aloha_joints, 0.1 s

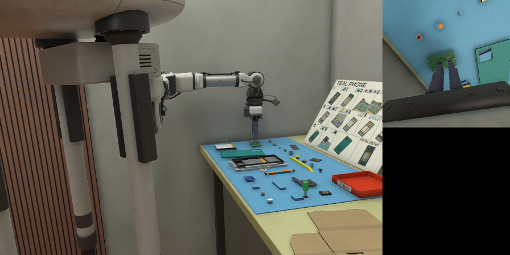R joints -45 99 93 85 -99 -88 10, 815 18 50, 0 1 -100, -77 -63 0, 12. Torso joints 599. Base. Camera -228 -652 346, 69 69 -20, 70 -72 -6
[-0.777, 1.728, 1.620, 1.492, -1.726, -1.538, 0.178, 0.11, 0.599, 0.000, 0.000, 0.000]

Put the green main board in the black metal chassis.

[-0.772, 1.710, 1.631, 1.485, -1.710, -1.527, 0.164, 0.11, 0.599, 0.000, 0.000, 0.000]
